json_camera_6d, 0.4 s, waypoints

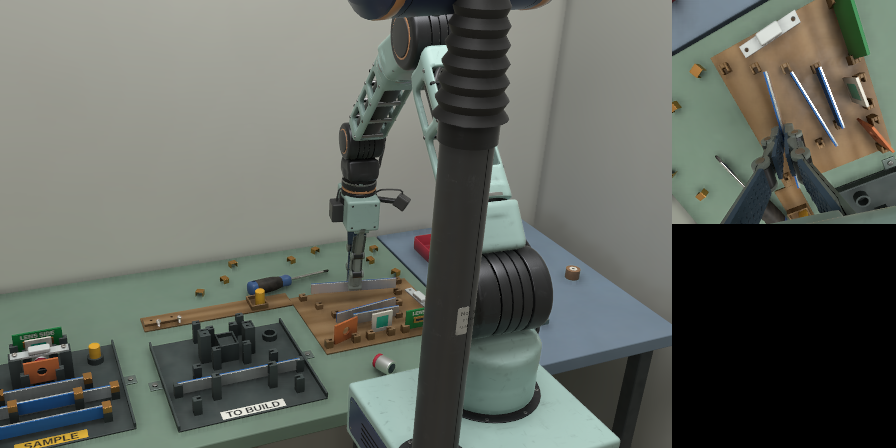R 35 104 1539, -4 90 43, 20 43 -88, 3. Base. Camera 803, 3 -90 -43
{"arm": {"position": [0.035, 0.104, 1.539], "rotation": [0.979, -0.055, 0.196, 0.201, 0.426, -0.882], "gripper": 0.003}, "base": [0.000, 0.000, 0.000]}

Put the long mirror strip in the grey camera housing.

{"arm": {"position": [0.005, 0.100, 1.472], "rotation": [0.946, 0.163, -0.280, -0.322, 0.396, -0.860], "gripper": 0.000}, "base": [0.000, 0.000, 0.000]}
